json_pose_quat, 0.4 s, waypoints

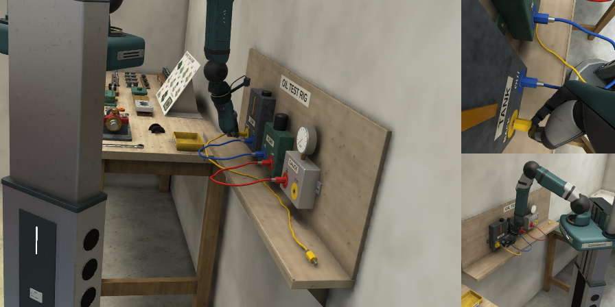R 468 -256 95, 81 -5 -59, -58 -26 -77, 0, tips 11 41 123, 15 59 127, 6 45 63. Base. Camera -1062 -932 584, 86 39 -32, 45 -88 13
{"arm": {"position": [0.468, -0.256, 0.095], "rotation": [0.258, -0.701, 0.550, -0.374], "gripper": 0.000, "thumb": [0.011, 0.041, 0.123], "index": [0.015, 0.059, 0.127], "middle": [0.006, 0.045, 0.063]}, "base": [0.000, 0.000, 0.000]}

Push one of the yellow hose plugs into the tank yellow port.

{"arm": {"position": [0.485, -0.265, 0.098], "rotation": [0.261, -0.699, 0.542, -0.388], "thumb": [0.016, 0.046, 0.121], "index": [0.018, 0.044, 0.122], "middle": [0.006, 0.044, 0.066]}, "base": [0.000, 0.000, -0.001]}
